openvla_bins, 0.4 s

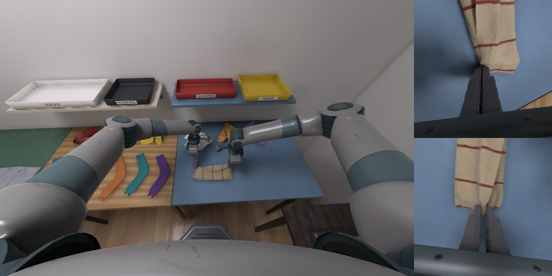R 136 160 811, 0 62 79, -1 -79 62, 9. L -72 174 858, 0 89 45, 0 45 -89, 1. Base. Head 0 52. Camera 806, 0 -62 -79

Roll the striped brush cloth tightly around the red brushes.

128 128 128 128 128 128 15 129 127 125 131 128 128 0 128 128 128 128 128
